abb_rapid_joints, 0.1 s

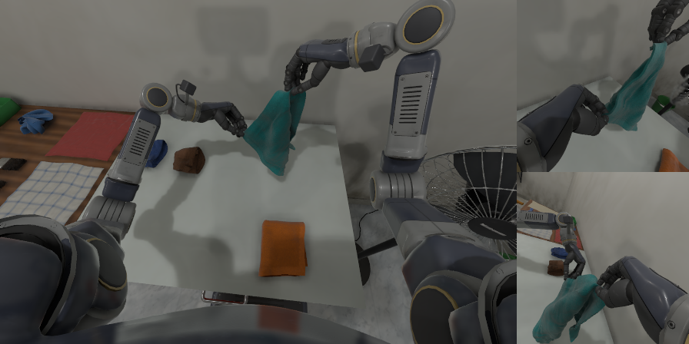R joints 15 62 -19 91 66 -96 -13, 524 -44 1155, 8 35 -93, 51 79 34, 0, tips 19 44 122, 20 61 126, 4 54 124, -13 52 121, -28 53 110. L joints 43 48 -50 87 83 -78 14, 514 92 1009, -31 -67 -67, -91 41 0, 0, tips 15 -45 122, 19 -57 125, 4 -53 123, -13 -50 122, -28 -52 109. Torso joints 584. Base. Head 5 57. Camera 104 6 1432, 54 5 -84, 9 -100 0
T_ROB_R: MoveAbsJ [14.7,62.5,-19.5,90.6,66.4,-96.3,-13.3], vmax, fine, tool0;
T_ROB_R: g_MoveTo 0.0;
T_ROB_R: Set_thumb [18.6,43.9,121.9];
T_ROB_R: Set_index [20.2,60.5,125.9];
T_ROB_R: Set_middle [3.9,53.8,124.0];
T_ROB_R: Set_ring [-13.0,51.9,121.2];
T_ROB_R: Set_little [-27.8,53.3,109.5];
T_ROB_L: MoveAbsJ [43.5,47.9,-50.2,87.2,83.2,-77.8,13.5], vmax, fine, tool0;
T_ROB_L: g_MoveTo 0.0;
T_ROB_L: Set_thumb [14.7,-44.5,122.0];
T_ROB_L: Set_index [18.7,-56.7,125.4];
T_ROB_L: Set_middle [3.9,-53.2,123.4];
T_ROB_L: Set_ring [-12.7,-50.1,121.9];
T_ROB_L: Set_little [-28.0,-52.3,109.4];
Set_torso [584.4];
Set_base [0.0,0.0,0.0];
Set_head [4.9,56.9];

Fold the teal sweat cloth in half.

T_ROB_R: MoveAbsJ [15.2,61.3,-20.9,94.6,61.5,-96.1,-7.6], vmax, fine, tool0;
T_ROB_R: Set_thumb [18.0,60.6,114.5];
T_ROB_R: Set_index [19.8,44.2,119.8];
T_ROB_R: Set_middle [4.3,49.4,121.8];
T_ROB_R: Set_ring [-13.0,51.8,121.2];
T_ROB_L: MoveAbsJ [45.1,49.0,-50.8,91.0,79.4,-77.9,16.7], vmax, fine, tool0;
T_ROB_L: Set_thumb [18.1,-64.1,112.7];
T_ROB_L: Set_index [19.5,-40.5,119.1];
T_ROB_L: Set_middle [4.4,-48.7,121.4];
T_ROB_L: Set_ring [-12.7,-50.9,121.9];
T_ROB_L: Set_little [-27.9,-52.2,109.4];
